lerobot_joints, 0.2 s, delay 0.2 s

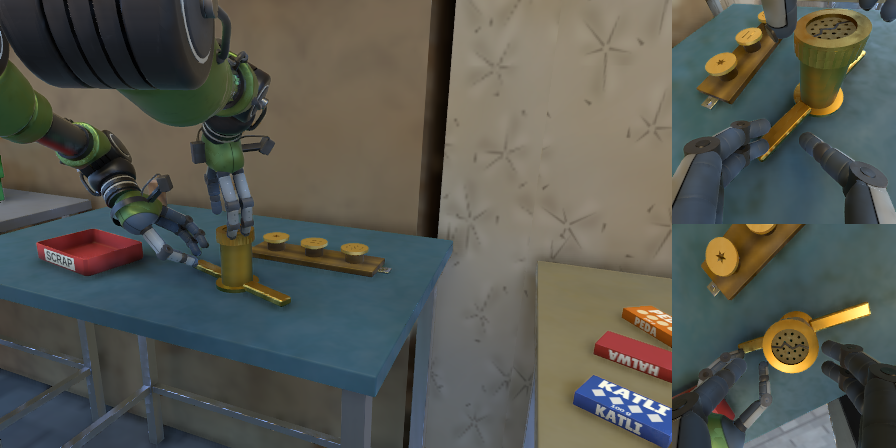R joints -48 1 88 30 -47 132, 372 169 122, 11 15 -98, -14 -98 -16, 77, tips 0 -48 146, 12 46 147, -12 46 147. L joints 45 -14 80 37 -102 -23, 348 253 43, 63 -40 -67, -66 -72 -19, 30, tips 0 24 145, 12 -22 146, -12 -22 146. Torso joints 829. Base. Camera -1 -509 328, 65 71 -28, 74 -67 1
{"right_j1.pos": -48.2, "right_j2.pos": 0.8, "right_j3.pos": 87.8, "right_j4.pos": 30.0, "right_j5.pos": -46.7, "right_j6.pos": 132.3, "right_grip.pos": 61, "right_thumb_x.pos": 0.0, "right_thumb_y.pos": -47.7, "right_thumb_z.pos": 145.5, "right_index_x.pos": 11.5, "right_index_y.pos": 46.2, "right_index_z.pos": 146.9, "right_middle_x.pos": -11.5, "right_middle_y.pos": 46.2, "right_middle_z.pos": 146.9, "left_j1.pos": 44.8, "left_j2.pos": -14.0, "left_j3.pos": 80.3, "left_j4.pos": 36.9, "left_j5.pos": -101.9, "left_j6.pos": -23.4, "left_grip.pos": 23, "left_thumb_x.pos": 0.0, "left_thumb_y.pos": 24.3, "left_thumb_z.pos": 145.5, "left_index_x.pos": 11.5, "left_index_y.pos": -22.3, "left_index_z.pos": 146.1, "left_middle_x.pos": -11.5, "left_middle_y.pos": -22.3, "left_middle_z.pos": 146.1, "t1.pos": 828.8, "forward.pos": 0.0, "left.pos": 0.0, "turn_left.pos": 0.0}

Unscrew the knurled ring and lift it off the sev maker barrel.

{"right_j1.pos": -48.6, "right_j2.pos": 4.4, "right_j3.pos": 83.9, "right_j4.pos": 20.9, "right_j5.pos": -48.7, "right_j6.pos": 146.7, "right_grip.pos": 56, "right_thumb_x.pos": 0.0, "right_thumb_y.pos": -44.7, "right_thumb_z.pos": 145.5, "right_index_x.pos": 11.5, "right_index_y.pos": 44.2, "right_index_z.pos": 146.9, "right_middle_x.pos": -11.5, "right_middle_y.pos": 44.2, "right_middle_z.pos": 146.9, "left_j1.pos": 42.3, "left_j2.pos": -13.3, "left_j3.pos": 78.5, "left_j4.pos": 37.8, "left_j5.pos": -99.4, "left_j6.pos": -22.4, "left_grip.pos": 24, "left_thumb_x.pos": 0.0, "left_thumb_y.pos": 24.6, "left_thumb_z.pos": 145.6, "left_index_x.pos": 11.5, "left_index_y.pos": -22.7, "left_index_z.pos": 146.2, "left_middle_x.pos": -11.5, "left_middle_y.pos": -22.7, "left_middle_z.pos": 146.2, "t1.pos": 828.8, "forward.pos": -0.1, "left.pos": 0.1, "turn_left.pos": 0.0}
